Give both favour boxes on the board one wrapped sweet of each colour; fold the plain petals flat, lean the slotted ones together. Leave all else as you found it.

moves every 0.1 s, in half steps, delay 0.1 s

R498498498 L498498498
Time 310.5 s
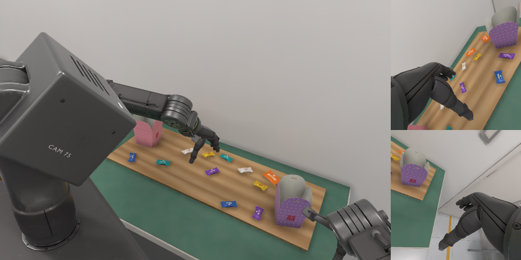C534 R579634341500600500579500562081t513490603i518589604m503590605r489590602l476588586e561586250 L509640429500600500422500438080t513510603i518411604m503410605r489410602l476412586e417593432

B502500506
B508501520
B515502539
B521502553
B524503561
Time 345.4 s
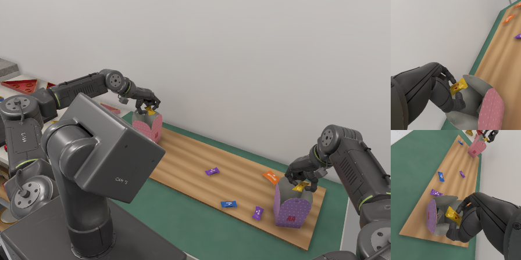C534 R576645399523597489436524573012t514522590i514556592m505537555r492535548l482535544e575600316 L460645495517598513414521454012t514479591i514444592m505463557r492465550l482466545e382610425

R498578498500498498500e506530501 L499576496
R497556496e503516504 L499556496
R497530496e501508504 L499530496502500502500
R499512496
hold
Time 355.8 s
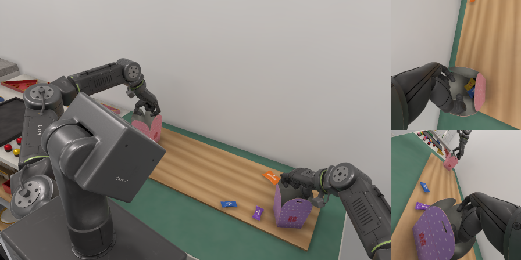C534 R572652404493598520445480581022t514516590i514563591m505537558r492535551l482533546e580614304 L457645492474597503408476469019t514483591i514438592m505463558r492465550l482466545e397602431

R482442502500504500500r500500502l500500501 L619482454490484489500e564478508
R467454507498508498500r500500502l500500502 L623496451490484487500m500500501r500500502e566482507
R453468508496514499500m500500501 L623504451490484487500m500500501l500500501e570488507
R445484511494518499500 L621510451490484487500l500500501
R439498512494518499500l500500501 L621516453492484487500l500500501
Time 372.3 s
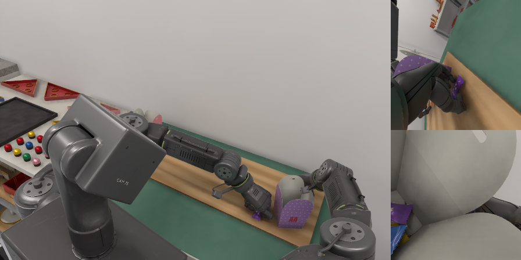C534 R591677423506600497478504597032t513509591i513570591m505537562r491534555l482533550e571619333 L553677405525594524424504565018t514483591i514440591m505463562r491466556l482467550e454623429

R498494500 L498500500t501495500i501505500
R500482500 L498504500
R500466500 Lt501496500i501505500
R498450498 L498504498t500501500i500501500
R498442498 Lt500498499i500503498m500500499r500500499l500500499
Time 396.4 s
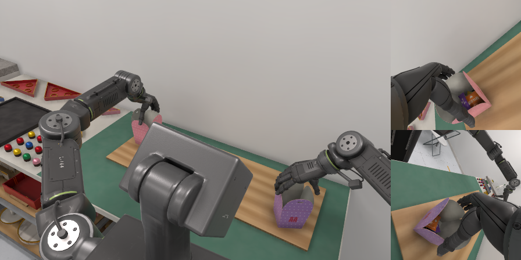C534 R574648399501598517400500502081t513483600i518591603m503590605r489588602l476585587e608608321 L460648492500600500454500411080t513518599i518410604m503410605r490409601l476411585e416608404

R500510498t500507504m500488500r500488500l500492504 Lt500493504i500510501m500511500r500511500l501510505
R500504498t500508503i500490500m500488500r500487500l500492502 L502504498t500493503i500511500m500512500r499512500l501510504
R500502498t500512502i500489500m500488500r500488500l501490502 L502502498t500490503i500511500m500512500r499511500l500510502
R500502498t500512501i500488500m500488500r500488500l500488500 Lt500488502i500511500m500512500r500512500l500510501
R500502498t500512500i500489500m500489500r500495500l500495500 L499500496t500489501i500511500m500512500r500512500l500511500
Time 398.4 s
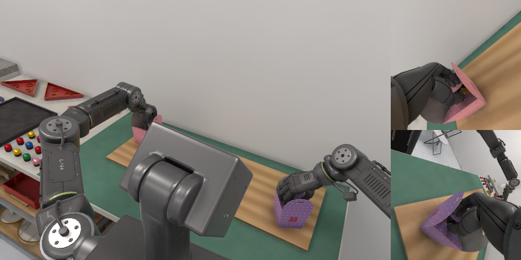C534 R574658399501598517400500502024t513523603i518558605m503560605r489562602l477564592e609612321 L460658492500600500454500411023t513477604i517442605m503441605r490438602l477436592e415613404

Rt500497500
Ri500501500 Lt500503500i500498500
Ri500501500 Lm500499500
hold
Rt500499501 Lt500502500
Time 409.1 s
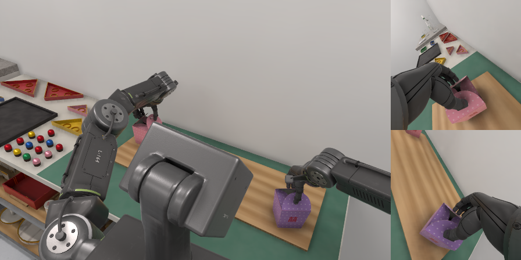C534 R572649401500600500500500600047t512507605i518567606m503566605r489567602l477568591e605588311 L458649496508599515588500453043t512490605i517434606m503434605r489433602l477431592e443602408

R500500500 L497500496t500498500i501500500m500501500
R499502504i500500501 L494500499t500496500i500501500m500501500
R499504508t500506500i500497500m500499500 L490502501t500492499i500502500m500501500
R499506510t501511499i500494499m500497499 L488506502
R499508508t501509499i500496499m500498499 L488508502t500495500i500501500
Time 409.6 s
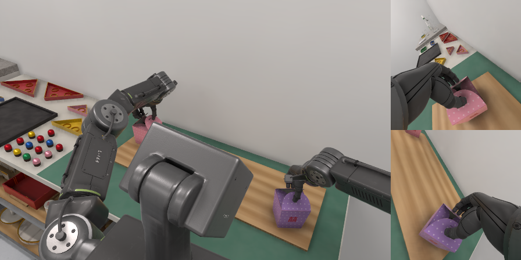C534 R572649402500600500500500600038t513513605i518564606m503565605r489567602l477568591e605589312 L457649497508599515588500453035t513484604i517437605m503436605r489433602l477432592e443602408

R499510506t500505499i500499500 L492510501t501500500i500499500
R499510504t500499500i500502500m500501500 L494510499t500502500i500498500m500499500
Rt499497500i500503500 Lt500503500i500498500
Rt500496500
Ri500502500m500501500 Lt500502500i500499500
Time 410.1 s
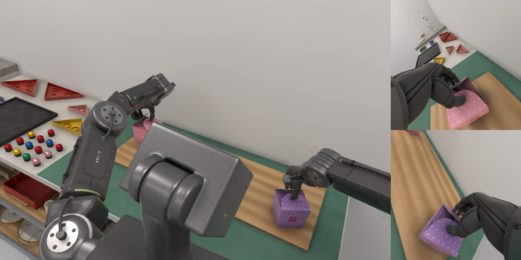C534 R571651403500600500500500600032t513518604i518563605m503564605r489567602l477568591e605589314 L456651497508599515588500453034t513483604i517436605m503435605r489433602l477432592e442603409

Rt500497500 Lt500502500
Li500499500
Ri500501500
hold
Lm500499500
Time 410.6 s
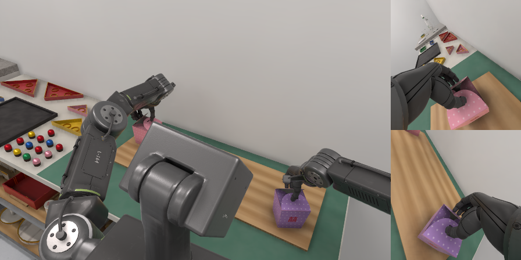C534 R571651403500600500500500600037t513515604i518564605m503565605r489567602l477568591e605589314 L456651497508599515588500453037t513485604i517435605m503435605r489433602l477432592e442603409

Rm500501500 Lt500501500
Rt500499500
R499502496 L501502496
R499506494 L503506495e512500500
R501510490e508516499 L505508493
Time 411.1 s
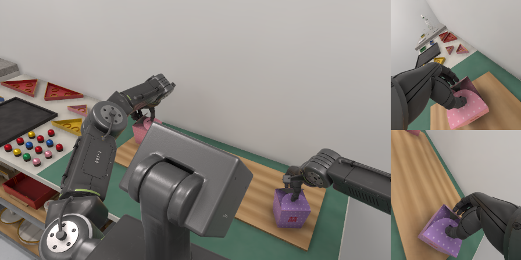C534 R571651403500600500500500600038t513515604i518565605m503565605r489567602l477568591e605589314 L456651497508599515588500453038t513486604i517435605m503434605r489433602l477432592e442603409

R500510488e512522496 L507508493
R500508488e510520497 L507506493
R500506488 L507506493t500501500i500499500
R499504490t500499501i500501501m500500501 L505504493
R499504492 L503504494
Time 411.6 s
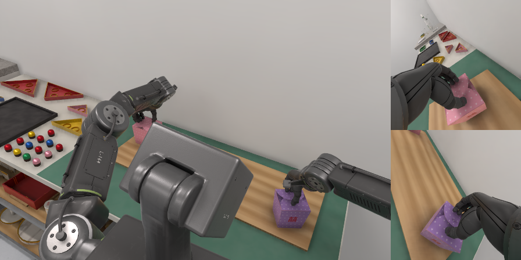C534 R571653401500600500500500600039t513514604i518565605m503566605r489567602l477568591e607593313 L458653496508599515588500453039t512486604i518435605m504433605r489433602l477432592e443603409

R499504496
L501506496
Ri500500499 Lm499502500
Lm499502501
Rm500499500 Lm499503501
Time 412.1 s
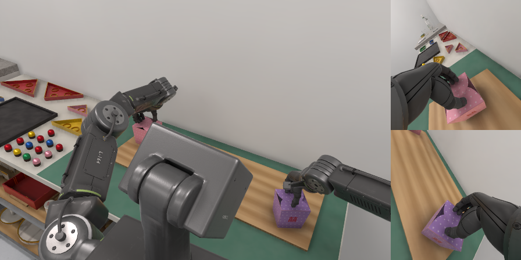C534 R571654401500600501500499600040t513513605i518566605m503566605r489567602l477568591e607593312 L458653496508599515588501453040t512487604i518434605m504433605r489433602l477432592e443603409

L500504498
hold
hold
hold
hold
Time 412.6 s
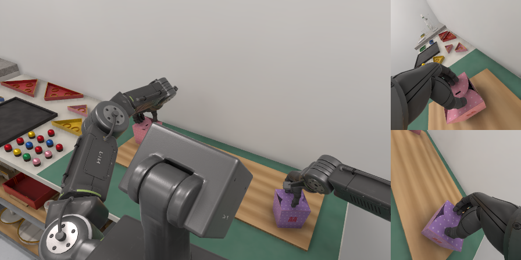C534 R571654401500600500500500600040t513513605i518566605m503566605r489567602l477568591e607593313 L458654496508599515588500453039t512487604i518434605m503435605r489433602l477432592e443603409

R499500504 L494498501
R499498510t500500499 L490496503
R500494514 L484492504
R500492514 L484490504
R499490510m500501500 L486488502m501499500
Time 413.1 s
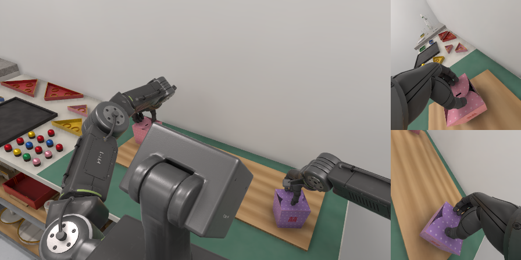C534 R572653403500600500500500600040t513513604i518566605m503565605r489567602l477568591e606593314 L456653497508599515588500453039t512487604i518434605m503436605r489433602l477432592e443603409

R499490506 L492490501m501498500
Rt500500501
Lm500499500
hold
hold
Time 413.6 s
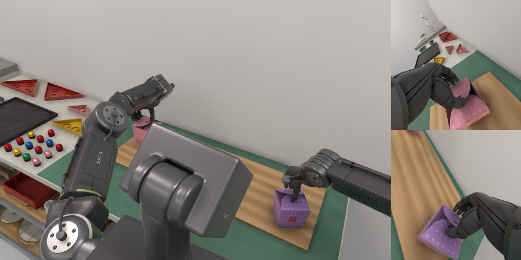C534 R572652404500600500501500600040t513513605i518566605m503566605r489567602l477568591e606592315 L455652498508599515588500453039t512487604i518434605m504434606r489433602l477432592e443603409

hold
hold
hold
hold
hold
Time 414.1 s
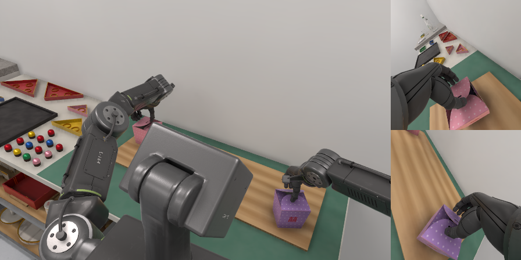C534 R571652404500600500500500600040t513513605i518566605m503566605r489567602l477568591e606592315 L455652498508599515588500453039t512487604i518434605m504434606r489433602l477432592e443603409

R499474496t500497500i500503501m500503500r500503500l500503500 L499478496t500504500i500497500m500497499r500497500l500497500
R499444494t500491500i500508501m500509500r500508500l500506501 L497456494t500509500i500491500m500491499r500492500l500492500
R498410484t500486500i500513500m500514500r500514500l500510499 L497426492t500514500i500486500m500486500r500486500l500490498
R494392471t500483500i500516500m500517500r500516500l500511497e494464469 L494410489t500517500i500483500m500483500r500486500l500488496
R489392445t500484498i500516498m500516500r500514500l500513494e497462450 L489402481t500517499i500485499m500484500r500484500l500489495
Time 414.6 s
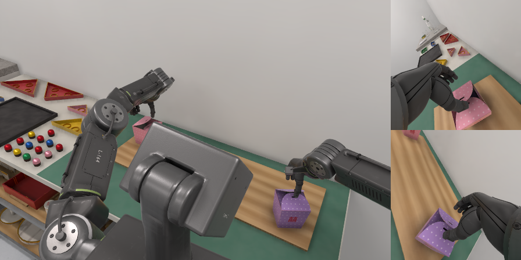C534 R571642403500600500501500600060t512503605i518576606m503576606r489577602l477576591e605590313 L455644498508599515588500453060t512497604i518424605m503424605r489423602l477424591e443601408

R483406422t500489498 L480406472e487444480
R478430398r500506500 L468416458i500496499e461430469
R476450386 L459430447m500498500e444426459
R480470396 L456454445e436440462
R482484416 L461476453e445460467
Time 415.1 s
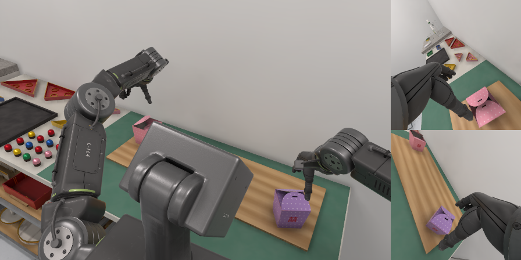C534 R568625385500600501501499600081t512489603i518586605m503589606r489590602l477588586e606585298 L449626490508598516588500453080t512511603i518411604m503411605r489410602l477414587e437588403

R489496451 L476490471
R495500478
L497500494
hold
L499498496
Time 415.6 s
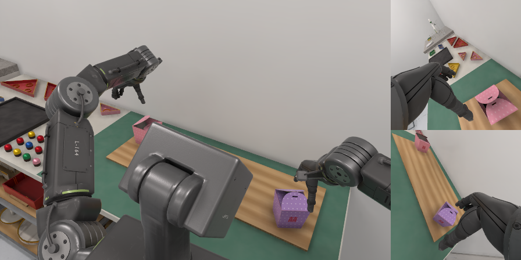C534 R566624377500600500501500600081t512489603i518586605m503589606r489590602l477588586e608586290 L445624486508599515588500453080t512511603i518411604m503410605r489410602l477414587e429582399

hold
hold
R500500498
L500498500
hold
hold
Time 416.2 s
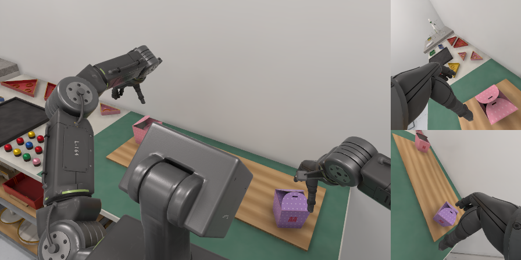C534 R566624377500600500500500600081t512489603i518586605m503589606r489590602l477588586e608586290 L445624486508599515588500453080t512511603i518411604m503410605r489410602l477414587e430582399

hold
hold
B501505501
B502515503
B503526505
B505536508
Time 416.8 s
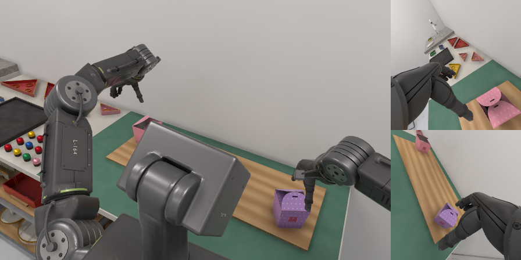C534 R562624379499600500500500600081t512489603i518586605m503589606r489590602l477588586e603586294 L441623488507599515589501454080t512511603i518411604m503410605r489410602l477414587e424582401

B506545510
B507553512
B507560513
B508565514
B508568514
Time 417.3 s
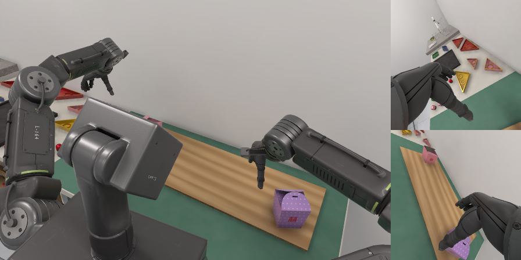C534 R537624396499600500496500600081t512489603i518586605m503589606r489590602l477588586e585586309 L412624500507599515590500457080t512511603i518411604m503410605r489410602l477414587e403582411

R496498499 B509570515
B509570515
B509568515
B508564514
L501496494502500500500 B507559513
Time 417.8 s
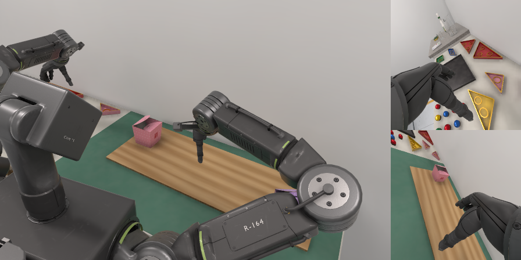C534 R500624418500600500491500600081t512489603i518586605m503589606r489590602l477588586e554586334 L369624515507599516592500462080t512511603i518411604m503410605r489410602l477414587e366582425

B506552511
B506544509
B505535507
B503525505
B501514503
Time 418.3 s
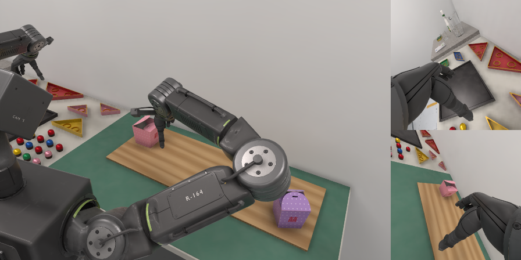C534 R474624432500600500487500599081t512489603i518586605m503589606r489590602l477588586e528586351 L340624524506598516594500465080t512511603i518411604m503410605r489410602l477414587e336582435

hold
hold
hold
L500500500
hold
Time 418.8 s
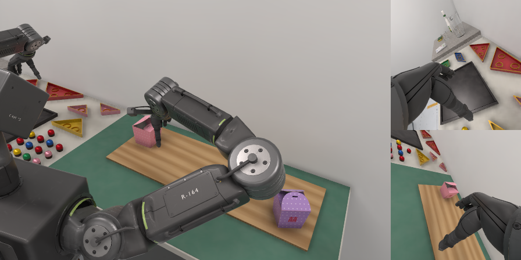C534 R474624432499600500487500599081t512489603i518586605m503589606r489590602l477588586e527586352 L340624524506598517594500465080t512511603i518411604m503410605r489410602l477414587e335582435

hold
hold
hold
hold
hold
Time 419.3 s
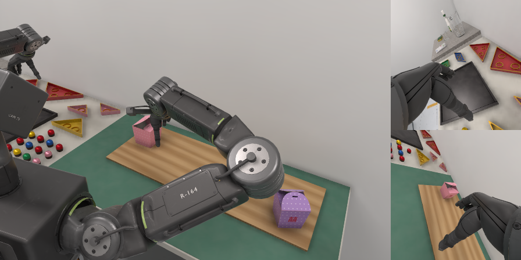C534 R474624432500600500487500599081t512489603i518586605m503589606r489590602l477588586e527586352 L339624524506598517594500465080t512511603i518411604m503410605r489410602l477414587e335582435

hold
Rm500496500r500499500
Ri498503499m500479497r500484501l500496502
Ri496503499m501457482r501456489l502474505
Rm502454462r502447468l505450491
Ri497502499m502469464r502461455l506450467
Rr501485463l503471463
Rl501493472
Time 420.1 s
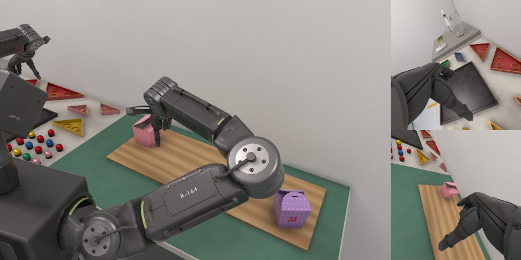C534 R474624432500600500487500599062t512489603i514589604m505539573r491536575l481539579e527586352 L339624524506598517594500465080t512511603i518411604m503410605r489410602l477414587e335582435

Rm500499495r500500494l500500491
Rt500507502i500498501m500500496l501501495 L502498498t500502499i500498499m500498499r500497498l500496498
R499500504500496500500t500510499i500492502 L513498494504506497500t500505497i500495497m500495497r500495497l500493496
R496500513500494498500t500514494i500488497 L529500490508514497500
R495500525500488498500t500511491i500489494 L548502485513526494500t500503498
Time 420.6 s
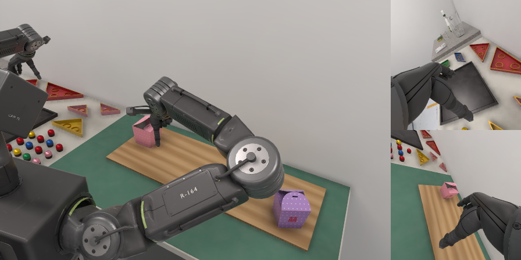C534 R474624432500600500486500599055t512494604i513587605m505537563r491533556l482533551e527586352 L340624524506598517594500465080t512512602i518411604m503408604r489408601l476410585e335582435

R494500533500484498500t500504494i500495494 L564506483517534492500t501501500m500499500e457500480
R495500537500482498500t500501496i500497494 L575508484519538489500r500499500e453510482
R493500539499482496500t500503498i500498500 L578510483518540487500i500496498e452524490
R493502539499482496500t500501498i500499498 L579514485518540485500e457530494
R493502539499482496500t500500499i500500498 L577516486518540483500t499500500e458540500
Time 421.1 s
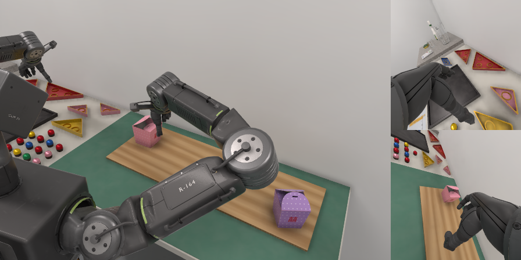C534 R473624440502600499474501597037t513506596i513574598m505537563r491533556l482533550e525585360 L355626521518595526581501441080t513516601i517409603m503405603r489405599l476407582e325584430

R495504539500480498500 L577518486516540484500e460548503
R497504539502480498500 L575518486516540482500e463556509
R497504539502480498500 L575522486514540482500e469556508
R497504541501482496500 L575524488513540480500
R497504539499482496500 L575526488513542480500
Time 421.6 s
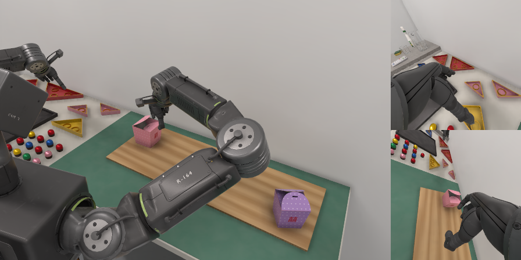C534 R472625448504600499462502592038t513505595i513574596m505537563r491533556l482533550e523586366 L371629519536589529563500422080t512516601i517409603m503405603r489405600l476407582e318592431

R497506539499482496500 L575526488511542478500
R497506539502482498500 L575526488511540478500
R497506539502482498500 L575528488509540479500
R499508538502482498500 L573530488507540477500
R499508538501480496500 L573532486505540477500e510526517
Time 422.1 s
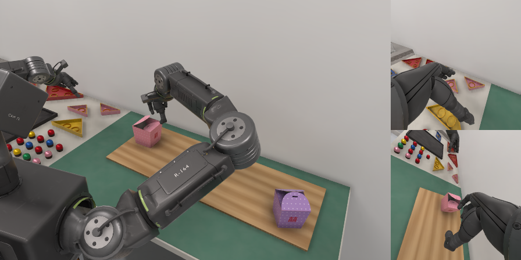C534 R471627457507600500449504586038t513505595i513574596m505537563r491533556l482533550e520587375 L388635516556580522536500407080t512516601i517409603m503405603r489405600l476407582e316599433

R497510539501480496500 L573532486505540477500e515524518
R497510539501480496500 L573532486505540477500e521524521
R499510538502482498500 L573534486503540477500
R499510538502482498500 L573534486501542476500
R499512536502482498500 L573536486499540476500
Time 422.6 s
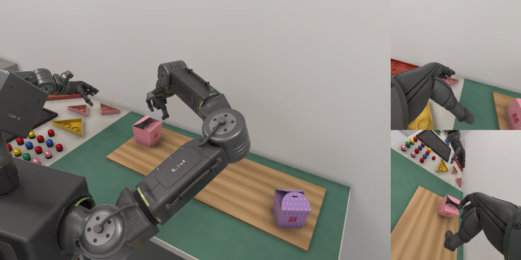C534 R471629467509600501436505577038t513505595i513574596m505537563r491533556l482533550e516591385 L406642513574567503504500400080t512516601i517408603m503405603r489405600l476407582e320606438

R497512537501482496500e475512538 L571536486499540476500i500497498
R499514536501482496500e473512540 L571536484497538476500
R499514536501482496500 L570536482497540476500
R499516534502482498500 L570536480495540476500
R499518534502480498500 L572536478493540477500
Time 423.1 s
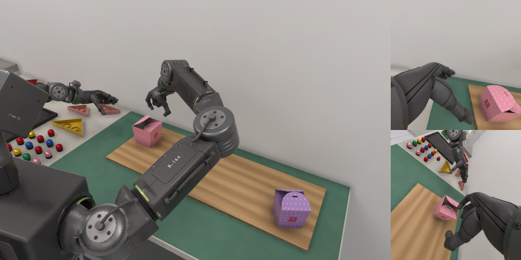C534 R471632475511599503427507568038t513505595i513574596m505537563r491533556l482533550e512594391 L421649509581555480477499403080t512516601i517409603m503405603r489405600l476407582e326620443

R501518534502480498500 L577540473493534481500
R500522532501480496500 L585542468496526484500
R500524530501482496500 L586542464497516490500
R500526526503482495500 L580540463
R499530524504482497500 L568534467e543518506
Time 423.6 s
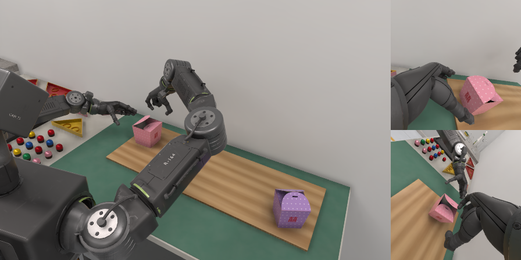C534 R471637484513599505417508556038t513505595i513574596m505537563r491533556l482533550e505600400 L440658503580543458454500411080t512516601i517409603m503405603r489405600l476407582e342638447

R499532520504482497500 L558530470e537508507
R500532514502488498500 L545520478
R499530506 L532516484
R500518502 L519508489
hold
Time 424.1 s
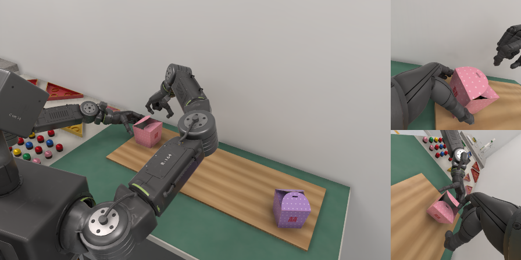C534 R471644488514599508413509548038t513505595i513574596m505537563r491533556l482533550e502604403 L450664498580542458453500412080t512516601i517408603m503405603r489405600l476407582e347640447

Li501496498
R499500496 Li501494497
Li501496498
Li500497498
Li500498499
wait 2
R499498496 Li500498499
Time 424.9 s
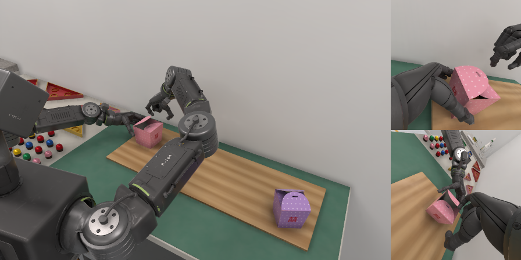C534 R471645488514599508413509548038t513505595i513574596m505537563r491533556l482533550e502605403 L451664497580542458453500411080t512516601i518407603m503405603r489405600l476407582e347640447

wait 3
R499504496 L500498498500504500500t500493503i500508503m500505503r500506503l500507505
R501512494 L502498498500506500500m500511503r500511503
R503520492500502500500 L502498498500508500500t500493503m500506502r500506502
R503524492500504500500 L503500495500508500500t500499500i500501500m500505500r500504500
R503526492e506504497 Lt500498501m500499500r500505500l500503502
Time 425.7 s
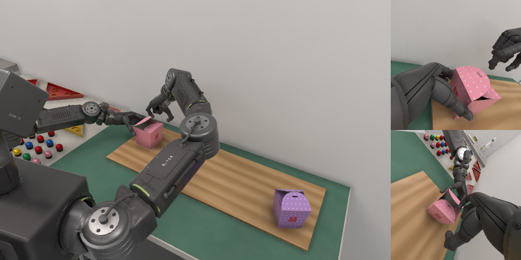C534 R471648487514599508413509549038t513505595i513574596m505537563r491533556l482533550e504606402 L451664497578542455450500413080t513511603i518413605m503413605r489413602l476414587e349641447

R503528492500504500500e506504497 Lt500494502i500503501m500501500l500503502
R503526492500504500500e507508495 Lt500493502
R505526491500504500500
R503522492 L500498498
R503518494500502500500
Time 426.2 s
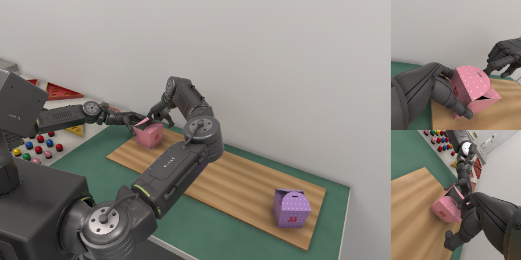C534 R472653486515599507414509551038t513505595i513574596m505537563r491533556l482533550e506607401 L451664497578542454449500414080t513509604i518414605m503414605r489418602l476417589e350641447

hold
hold
hold
hold
R494496497500504500500
R490492497500508500500
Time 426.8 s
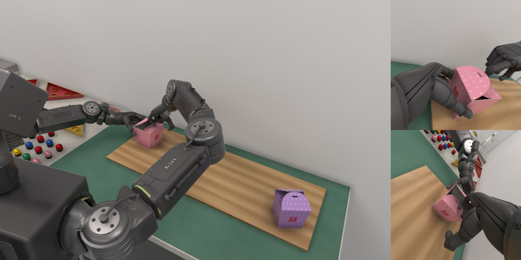C534 R472655485515599507415509552038t513505595i513574596m505537563r491533556l482533550e507608401 L451664497578542454449500414080t513508604i518414605m503414605r489418602l476417589e350641447

R484484498502508502500
R482478502
R479476507
R475476511502500502500 Lt500494502i500506501m500503500r500503500l500503501
R471480512
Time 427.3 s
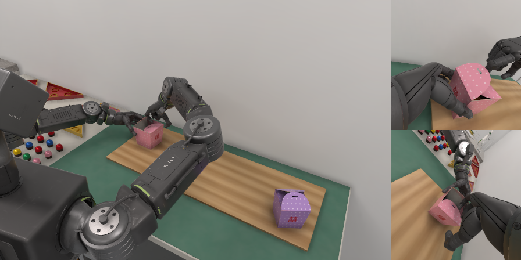C534 R469651486514599507417508555038t513505595i513574596m505537563r491533556l482533550e506606401 L451664497578542454449500414080t513508604i518414605m503414605r489418602l476418589e350641447

R471484512503500504500
R473494512
R479504509
R487520506
R492532501e493514507
